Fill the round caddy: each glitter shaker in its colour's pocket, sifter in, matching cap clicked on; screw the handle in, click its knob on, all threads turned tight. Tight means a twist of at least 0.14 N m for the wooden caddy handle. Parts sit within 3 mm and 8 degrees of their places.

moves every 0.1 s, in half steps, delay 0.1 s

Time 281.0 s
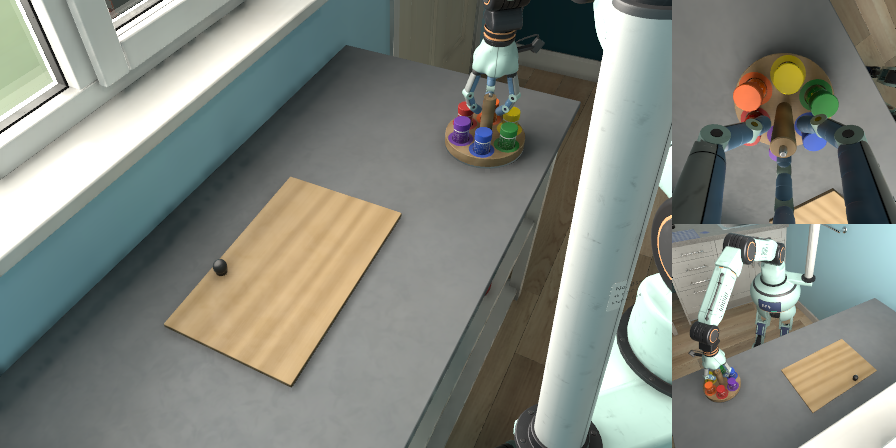C546 R568686511500600500480500402034t500475647i522513647m478513647e580579437

Rt500505500i495497500m505497500
Rt500505500i495497500m505497500
Rt500501500i495497500m505498500
Rt500501499i499499499m501500499
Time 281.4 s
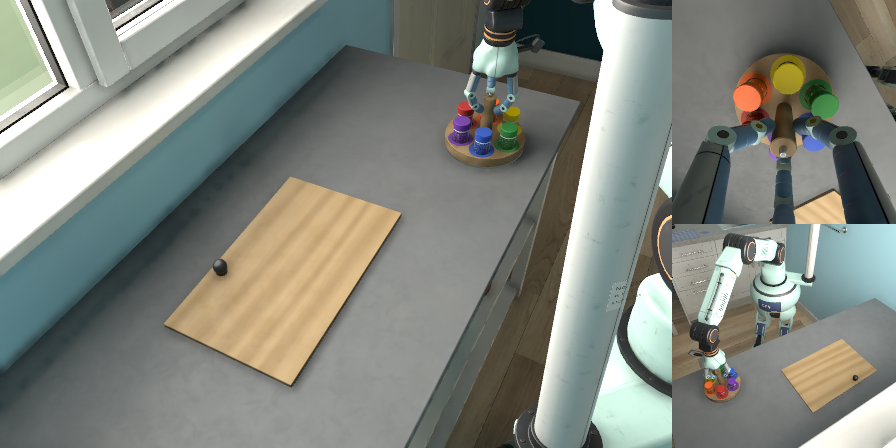C546 R568686511500600500480500402023t500480647i517509647m483510647e580579437

Rt500506497i492496496m508496496
Rt500513494i485492491m514492491
R500500500500504500500t500517492i480489488m519489488
R500500500500540500500m518489489
R500500500501582502500t500515493
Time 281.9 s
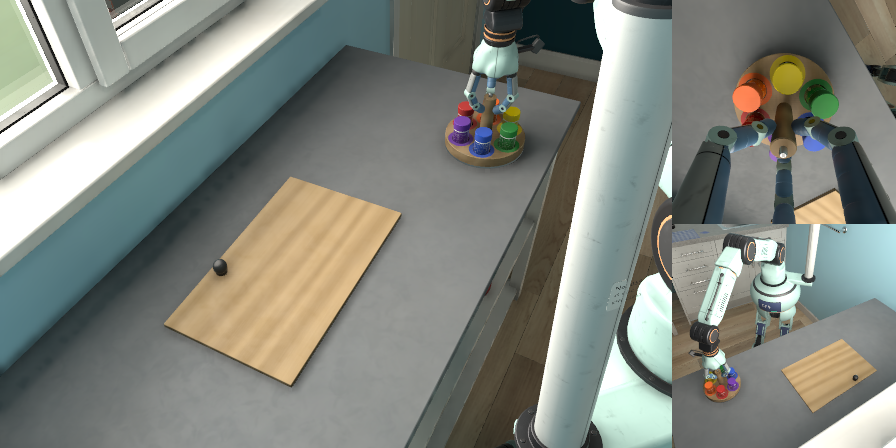C546 R568687511500600500475500403020t500482646i516509646m485509646e580579437

R500502500501602502500
R500502500498608501500
R500502500498606501500
R500504500501608502500
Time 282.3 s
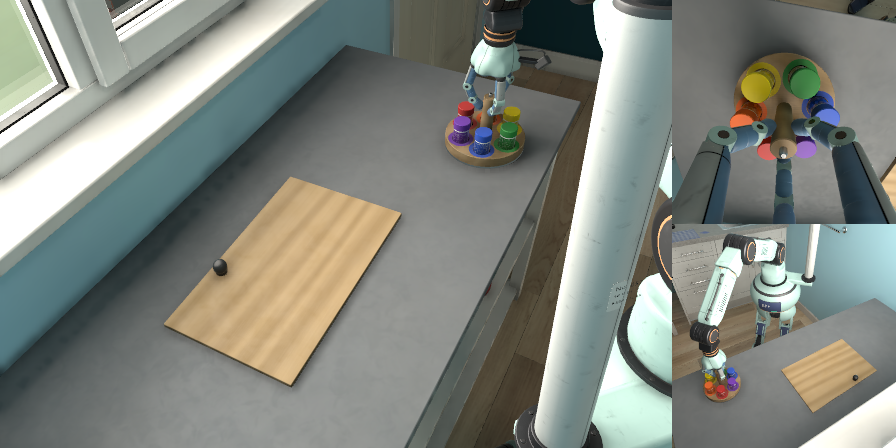C546 R568687511500600500415500447020t500482646i515509646m485509646e580580437

R500504500501606502500
R500506500498606501500
R500506500498608501500
R499508498501608502500
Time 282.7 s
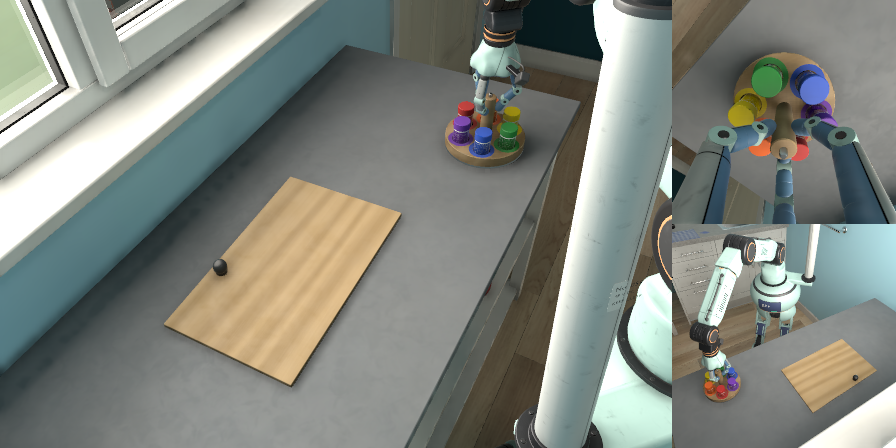C546 R568687511500600500406500534020t500482646i515509646m485509646e580580438

R499508498501608502500
R500508500498606501500
R500508500498608501500
R499506498501606502500
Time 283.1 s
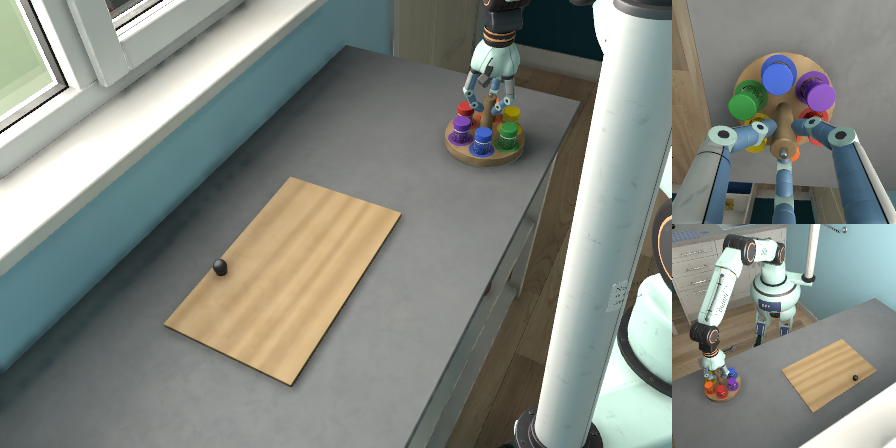C546 R568687512500600500451500587020t500482646i515509646m485509646e580580438

R499506498501608502500
R499508498499606503500
R499508498499608503500
R499506498500608500500
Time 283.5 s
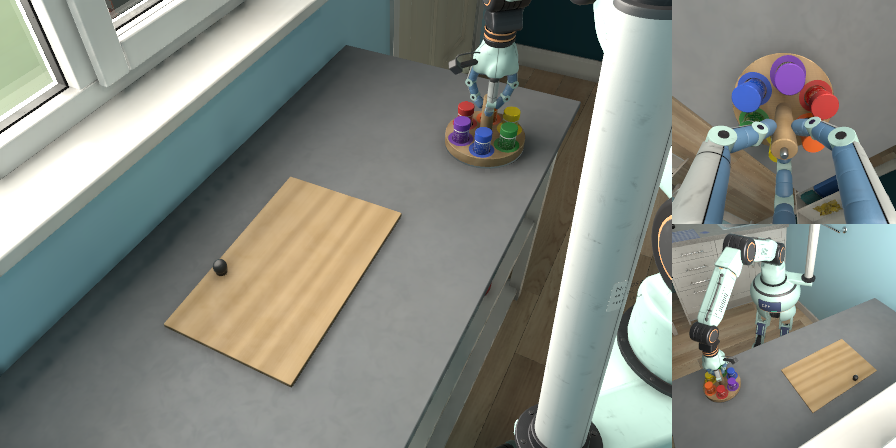C546 R569687511500600500529500596020t500482646i515509646m484509646e580580438

R499506498500606500500
R500508500501604502500
R500508500499590503500
R499506498498574501500
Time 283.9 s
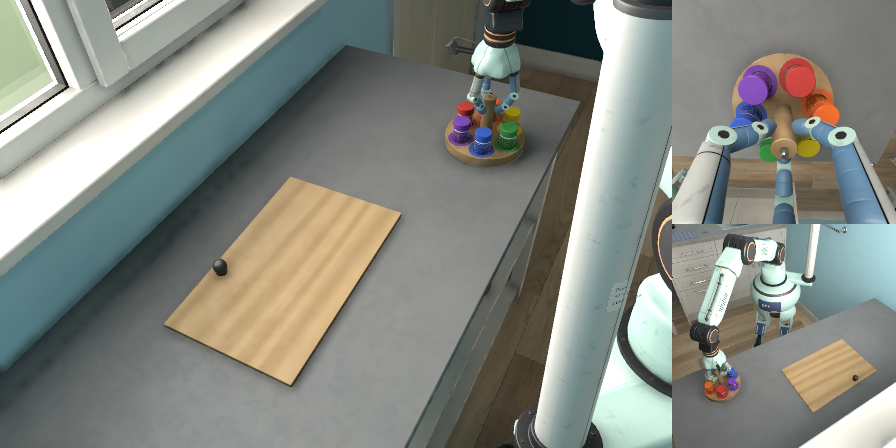C546 R569687511500600500588500547020t500482646i515509646m485509646e580580438

R499506498500566500500
R499506498500564500500
R499506498500564500500
R500508500500564500500m516487490
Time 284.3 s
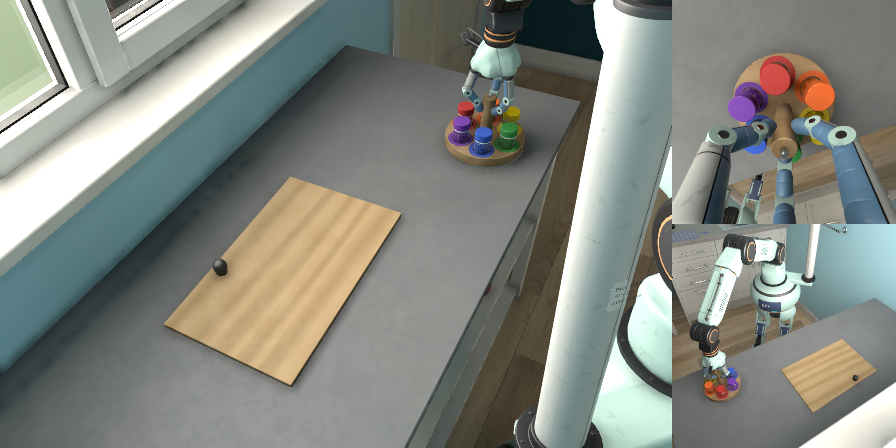C546 R569687511500600500600500498020t500482646i517508646m486510645e580580438

R500506500500562500500
R500506500500562500500i479493489m513484491
R498506501500548500500
R500506500500532500500i477496489m511482491
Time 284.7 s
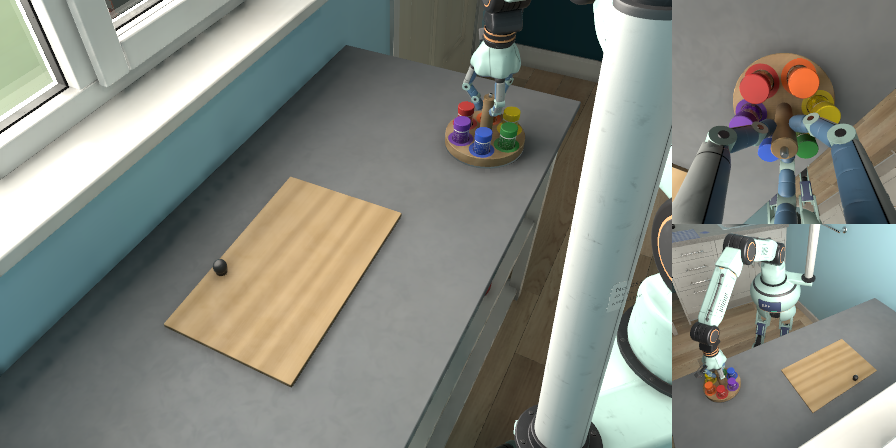C546 R568687511500600500589500455020t500482646i518505646m488512645e580580437

R500506500500522500500
R500500500500496500500i476498489m509481491
hold
Ri476499489m509480491
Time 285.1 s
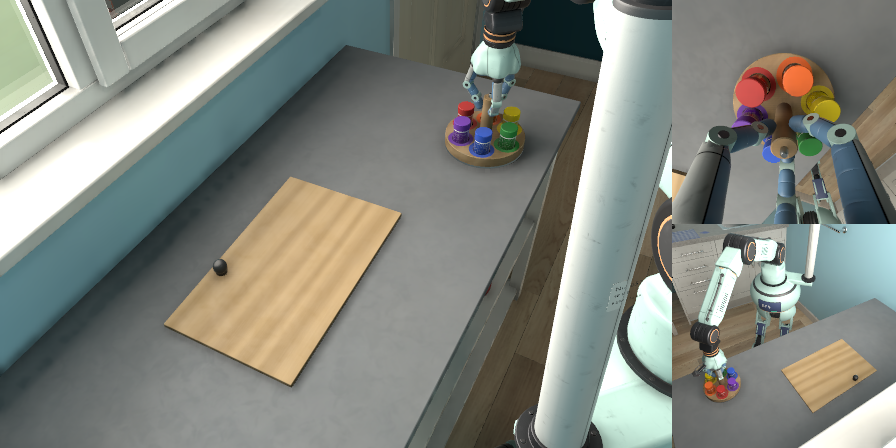C546 R569687511500600500586500449020t500482646i518505646m487512645e580579437

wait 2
Rt501512495i481497492m510485493
Rt500505498i492499498m504494498
Rt500499500i501500500m499500500
Rt500497500i502502500m497501500
Rt500495500i504503500m495502500
Rt500493500i505506500m492502500
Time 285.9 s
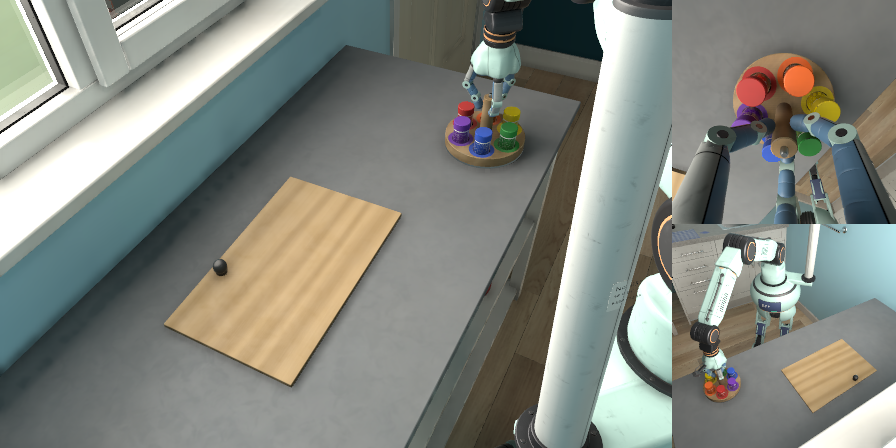C546 R568687511500600500586500449025t500479646i520506646m485513646e580579437

Ri504507500m492501501
Ri502505500
hold
R500486500
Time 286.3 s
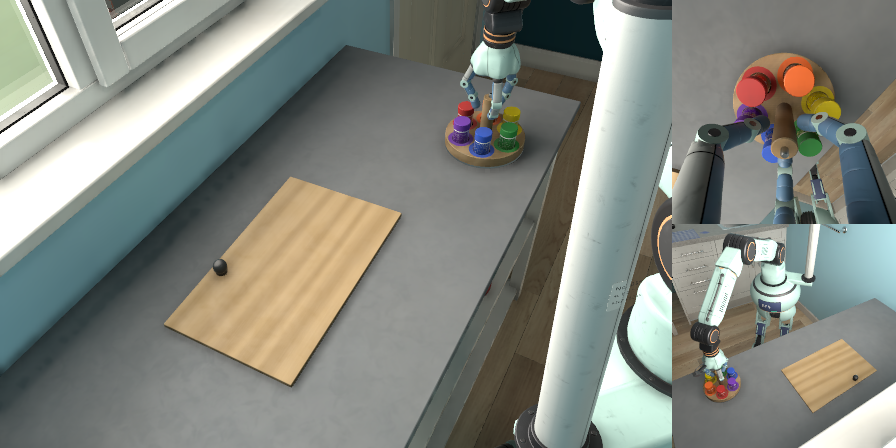C546 R568687511500600500586500449037t500473646i524512646m478514646e580579437

R500468500
R497444499500498500500
R491430493500494500500
R467438480500490500500
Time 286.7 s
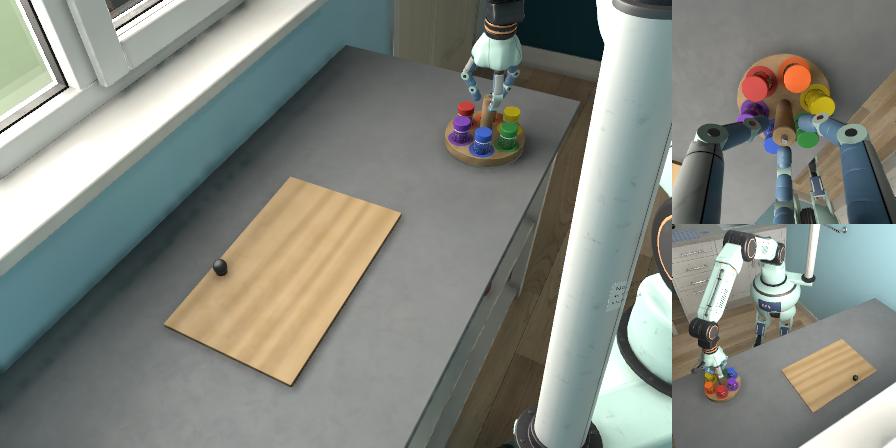C546 R568681511500600500586500450038t500473646i524513646m477514647e580576436

R444464463499490498500
R423482452499488498500
R415496446498488501500
R411506443498488501500
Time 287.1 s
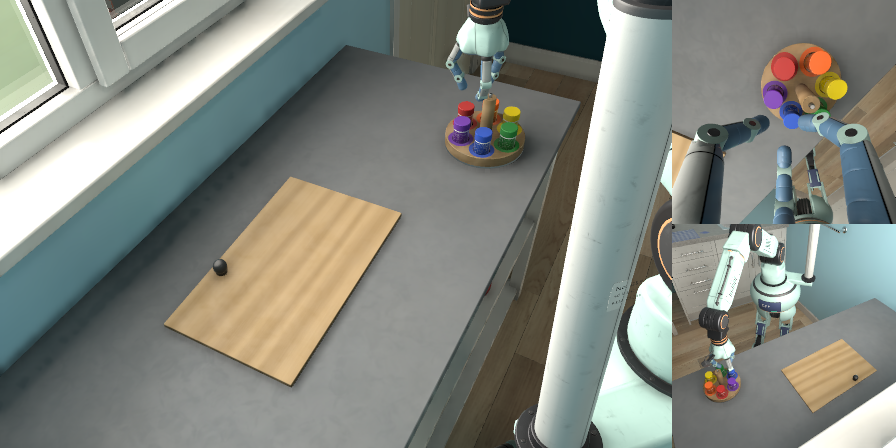C546 R557671504501600501590500457038t500473646i524513646m477514647e575567429

R411510443498488501500
R411514443500488500500
R411514443500488500500
R408516443498488501500
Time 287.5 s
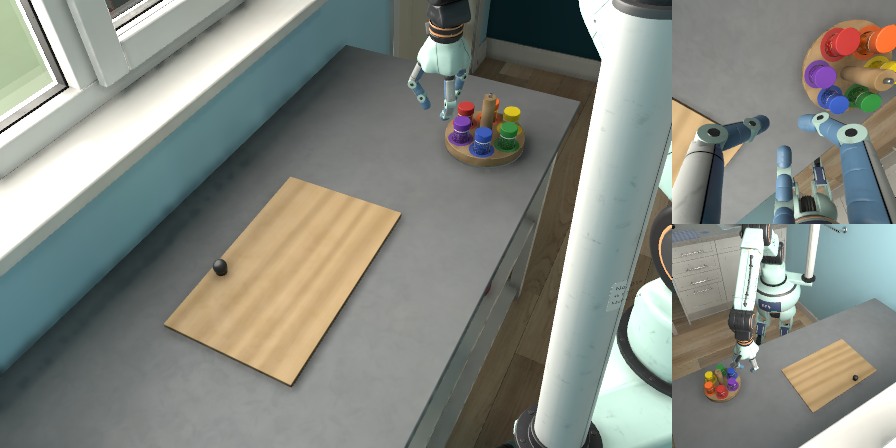C546 R538673492501600501594500465038t500473646i524513646m477514647e566563424

R411518443498488501500
R414520444498488501500
R415520446501488502500
R412518445501488502500
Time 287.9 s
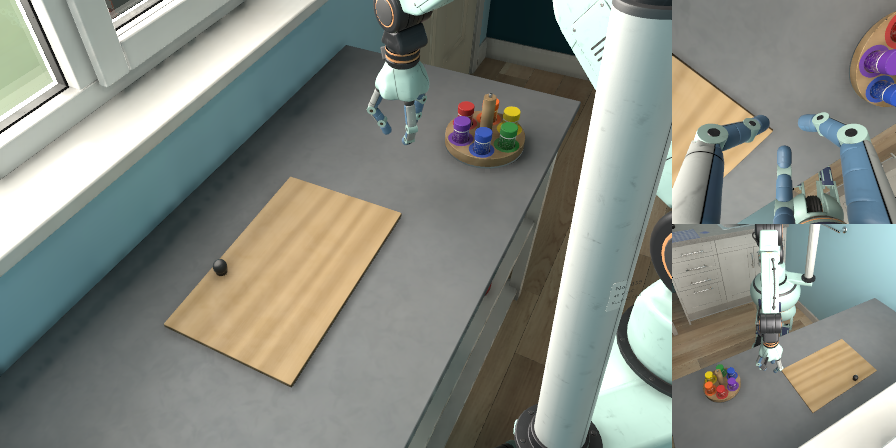C546 R518677479501600500597499474038t500473646i524513646m477514647e556564420

R410518442498488501500
R410520442498488501500
R412520445500488500500
R411518443500488500500
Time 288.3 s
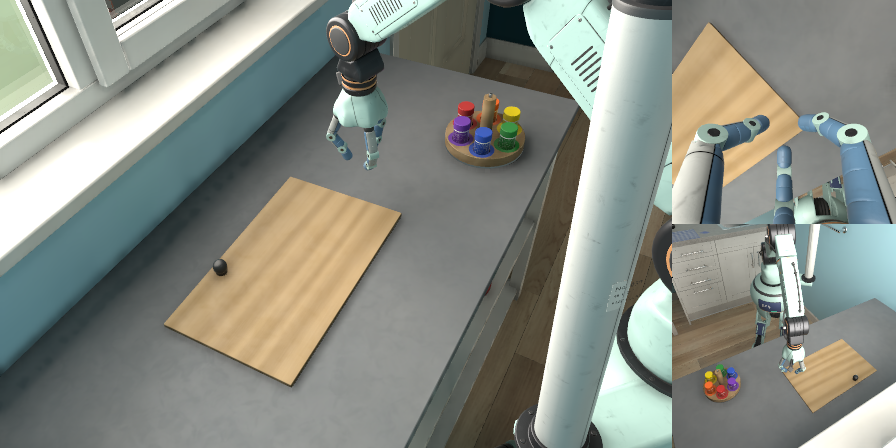C546 R499681467501600500598499483038t500473646i524513646m477514647e546567415

R411518443499488503500
R414518444499488503500
R411520443500488500500
R411520443500488500500
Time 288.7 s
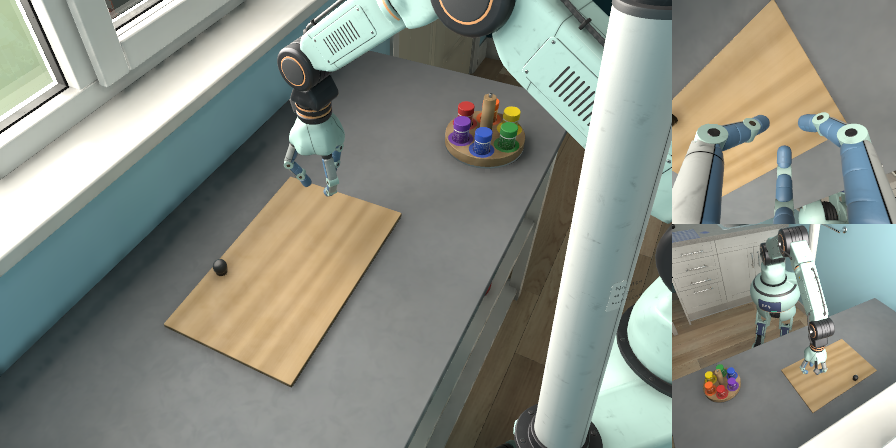C546 R477685453501600500600499493038t500473646i524513646m477514647e532575409

R414520444499488503500
R414518444499488503500
R413518442500488500500
R414518444500488500500
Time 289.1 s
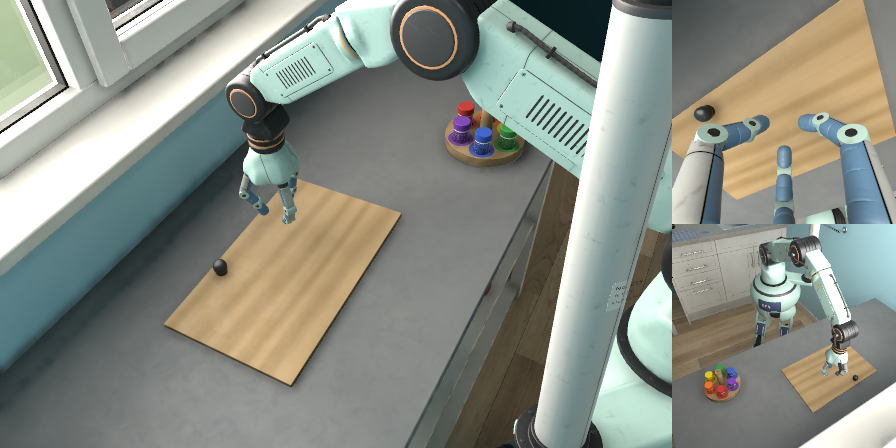C546 R460689443500600500600500501038t500473646i524513646m477514647e524582404

R414520444499488503500
R425518451499490503500
R436514459500492500500
R451510468500494500500
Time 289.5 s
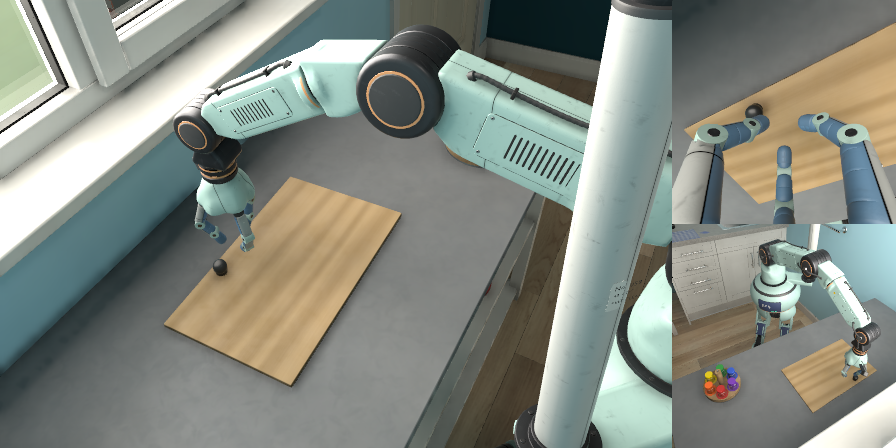C546 R442693431500600500600500510038t500473646i524513646m477514647e515596397

R467508480501496502500
R485504490
R496500498
hold
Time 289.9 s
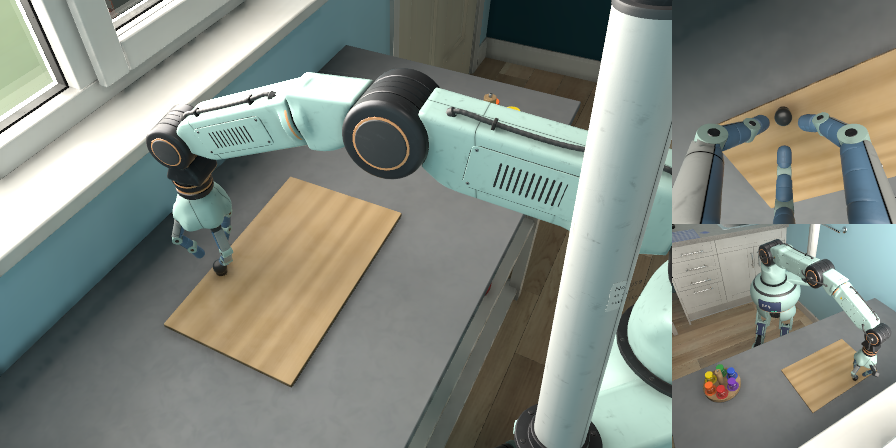C546 R434695426500600500599500513038t500473646i524513646m477514647e511605394

hold
R498514501
R497528499
R497538499500498500500
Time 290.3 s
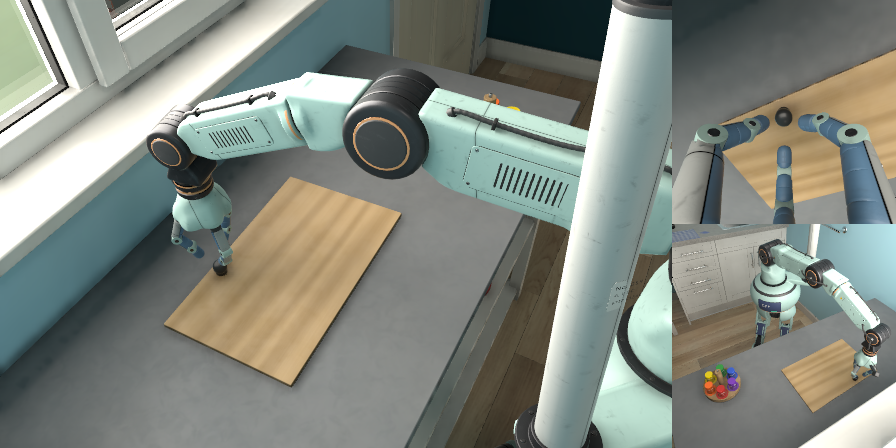C546 R434696426500600500599500513038t500473646i524513646m477514647e510607394

R498540501
R500534500
R500522500
R500510500
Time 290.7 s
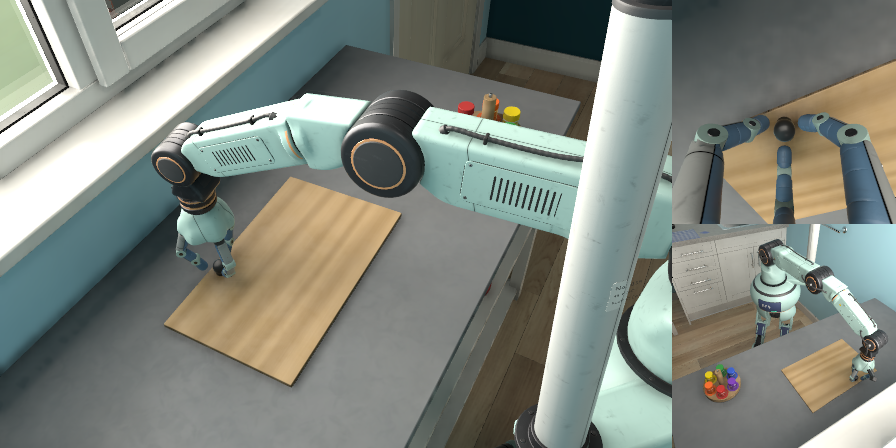C546 R434704426500600500599500514038t500473646i524513646m477514647e510614394

hold
hold
hold
Rt500505500i496499500m504497500
hold
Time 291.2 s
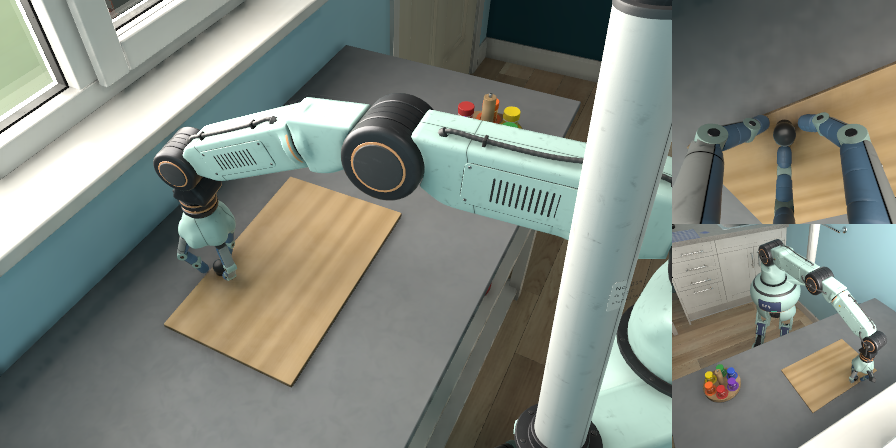C546 R434705426500600500599500514038t500473646i524513646m477514647e510614394

Rm504497500
Rt500505500i496498500m504497500
Rt500504500m504498500
Rt500505500i496498500m504498500
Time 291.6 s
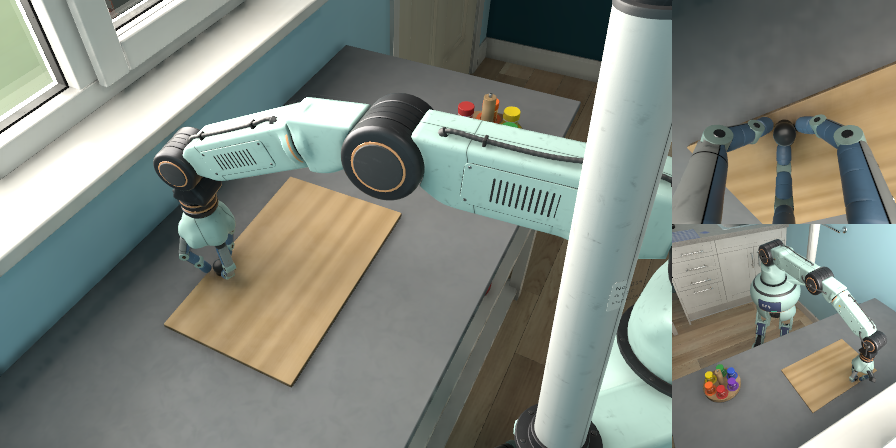C546 R434705426500600500599500514028t500478646i520512646m481511647e510614394

Rt500505500i496498500m505498500
Rt500502500i496498500m505497500
Rt500503499i497498499m504497498
Rt500508495i490494494m511493493
Rt500514493i483490490m518490489
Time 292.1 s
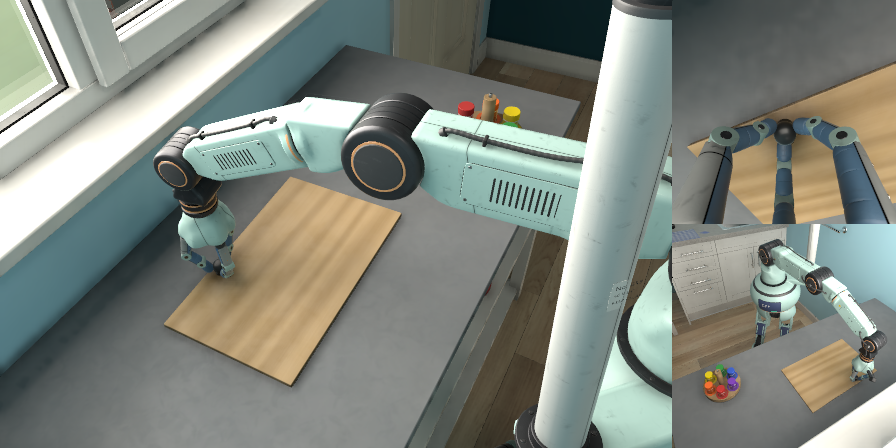C546 R434705426500600500599500514021t500482647i517510647m484509648e510614394

Rt500515492i482489489m519489488
R501492502t500514493
R501480502i483490490
R517468513m518490489
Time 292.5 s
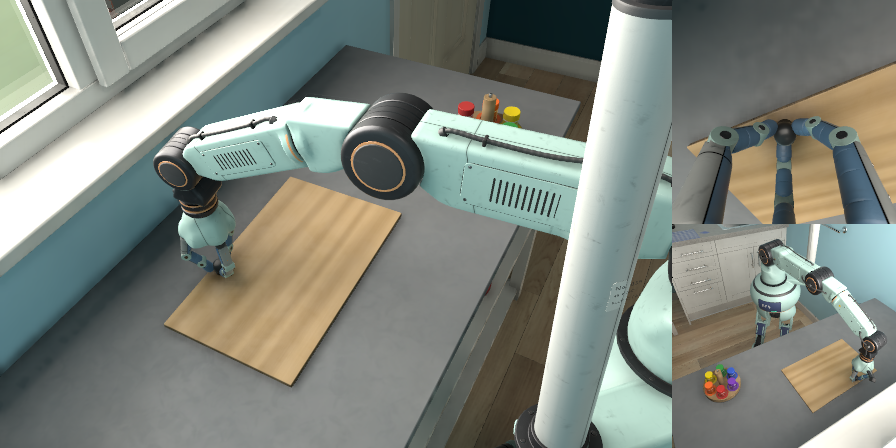C546 R434705426500600500599500514019t500483646i516509646m485508646e510613394

R545466529
R570466545
R584470553
R589472557
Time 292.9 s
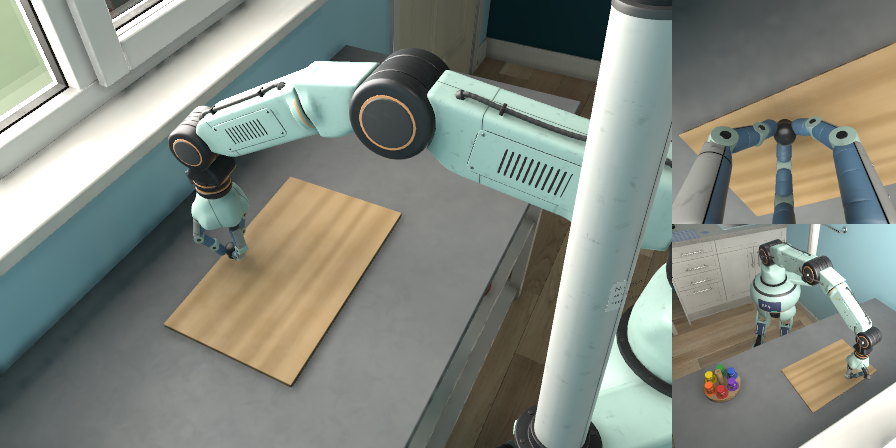C546 R443698432500600500599500514019t500483646i516509646m486508646e514598398

R590474558
R587476558
R586476556
R586478556
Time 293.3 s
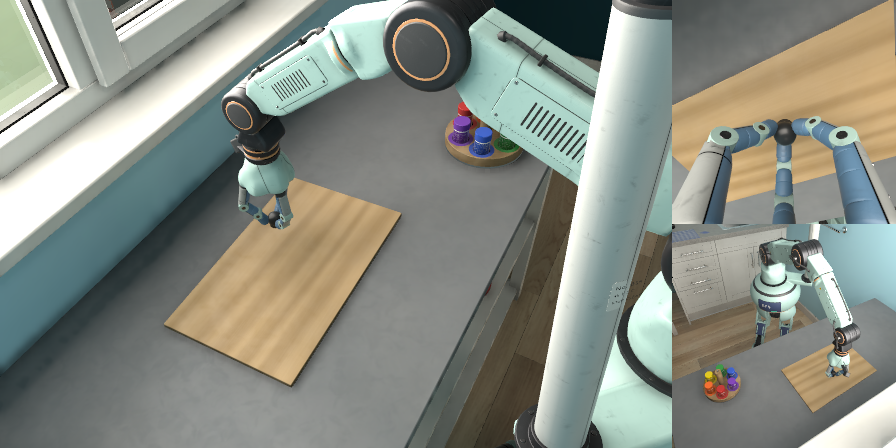C546 R462692444499600500599501514019t500483646i516509646m486508646e525582405

R590478558
R589478557
R588478555
R586480556
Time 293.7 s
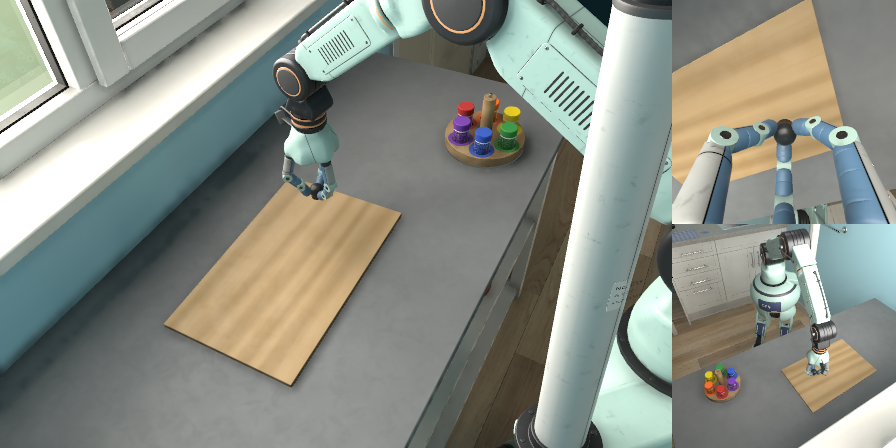C546 R482687456499600500599501514019t500483646i516509646m486508646e536573411

R589480557
R588478555
R589478557
R589478557
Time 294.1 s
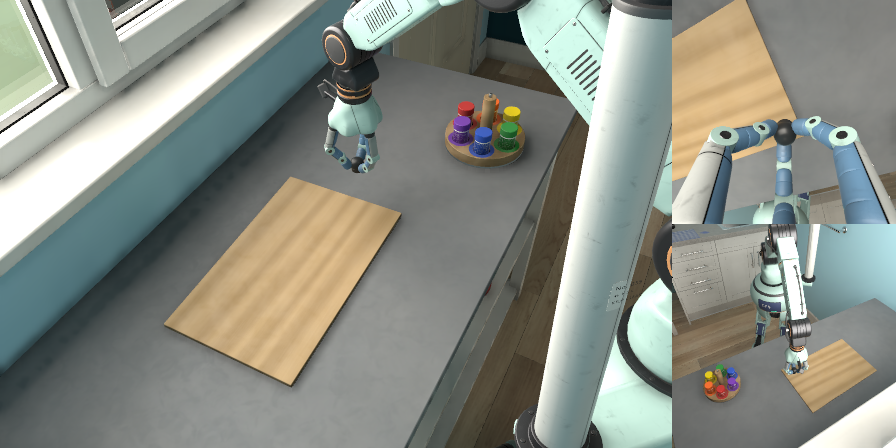C546 R501683469499600500599501514019t500483646i516509646m486508646e547567416

R587478558
R590478558501500497500
R588480555
R589480557
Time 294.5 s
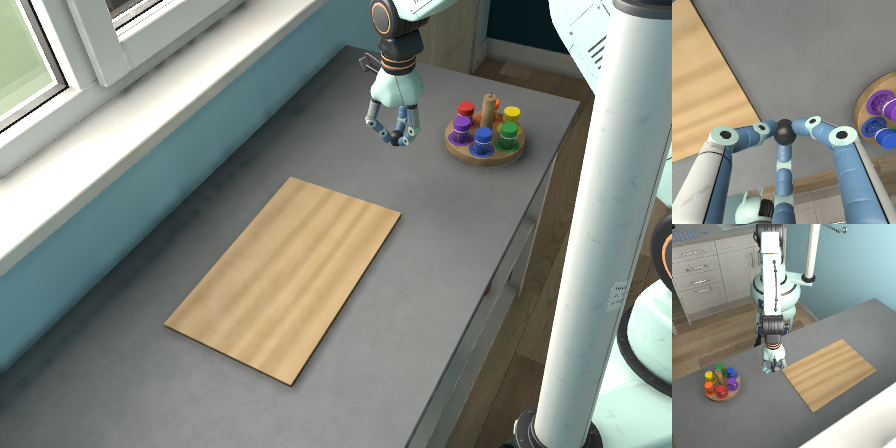C546 R521678481500600500599500514019t500483646i516509646m486508646e558564421

R589480557
R590480558
R590480558
R590484558
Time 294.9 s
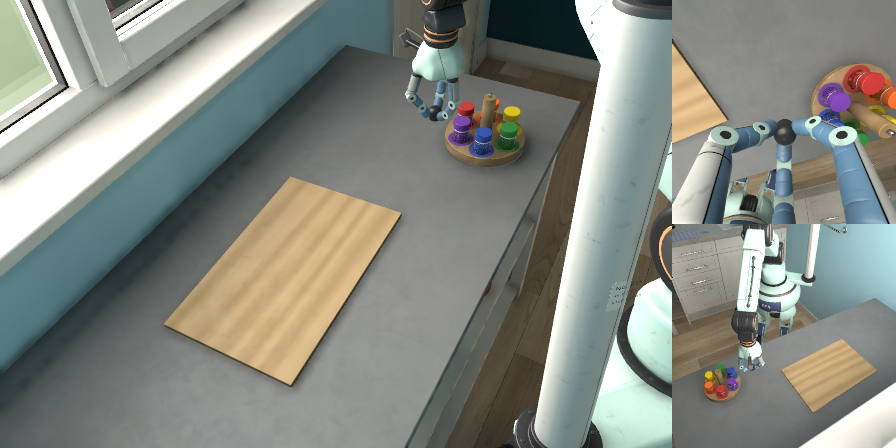C546 R540673493500600500599500514019t500483646i516509646m486508646e567564425

R592486557
R583490551
R570494545
R556500537
